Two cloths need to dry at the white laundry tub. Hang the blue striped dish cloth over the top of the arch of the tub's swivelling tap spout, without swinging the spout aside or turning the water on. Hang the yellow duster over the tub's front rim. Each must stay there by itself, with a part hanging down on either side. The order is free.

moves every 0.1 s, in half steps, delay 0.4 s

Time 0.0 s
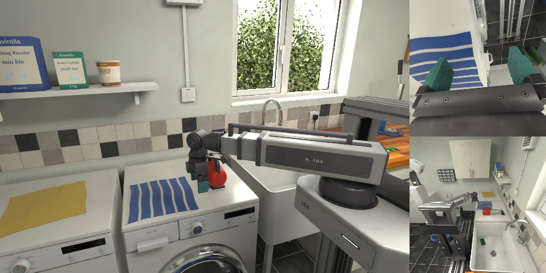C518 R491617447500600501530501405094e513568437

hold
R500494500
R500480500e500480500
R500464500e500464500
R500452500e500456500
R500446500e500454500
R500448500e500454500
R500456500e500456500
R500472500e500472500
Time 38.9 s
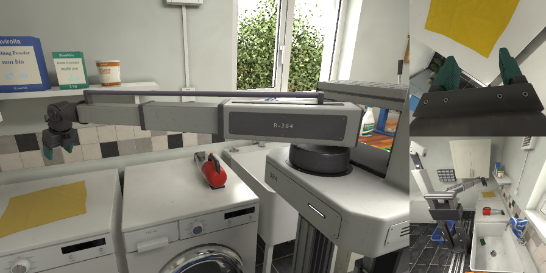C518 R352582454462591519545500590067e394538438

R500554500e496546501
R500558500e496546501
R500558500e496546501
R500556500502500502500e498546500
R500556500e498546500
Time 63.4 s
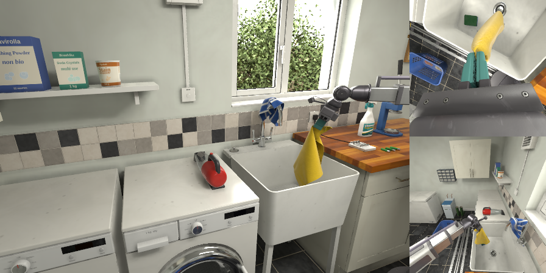C518 R637584519463591517558508581002e678538501

R500554500e500546500
R500558500e500546500
R500556500e500546500
R500556500e500544500
R500556500e500546500
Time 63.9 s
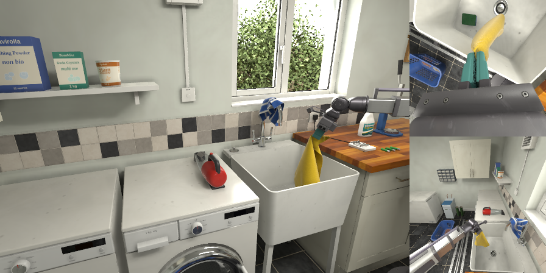C518 R637596519463591517558508581002e678550501

R500556500e500544500
R500556500e500546500
R500556500e500546500
R500556500e500546500
R500554500e500546500
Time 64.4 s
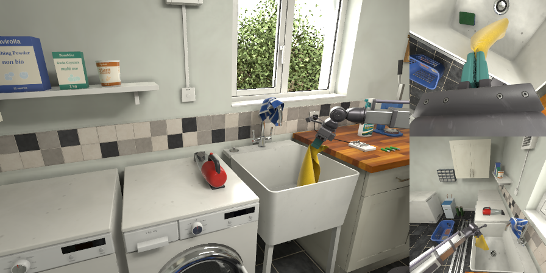C518 R637609519463591517558508581002e678563501

R500548500e504546499
R500538500e504540497
R500526500e504528499
R500512500e502512498
hold
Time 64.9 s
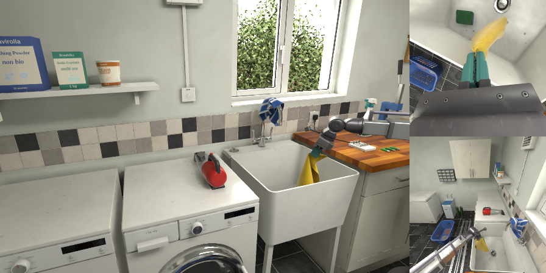C518 R637621519463591517558508581002e678575501

hold
hold
hold
hold
hold
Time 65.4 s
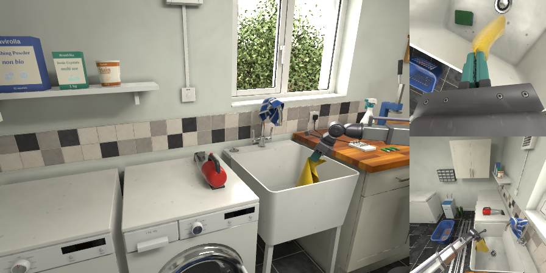C518 R637626519462591518558508581002e679582500

R509500475500496500500
R517500450500494500500
R523500432500490500500
R524500426500488500500
R524500422498488500500
R525500418498488500500
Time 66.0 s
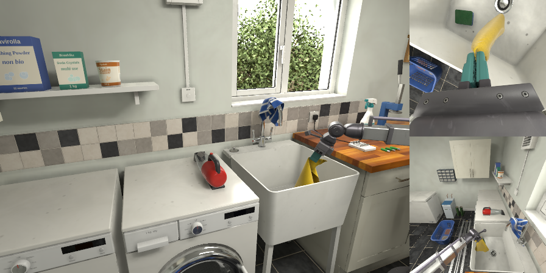C518 R638626518462591517557508582002e679582499

R524500420498486500500
R526500421500486500500
R527500419500486500500
R524500422498486500500
R520500436498486500500
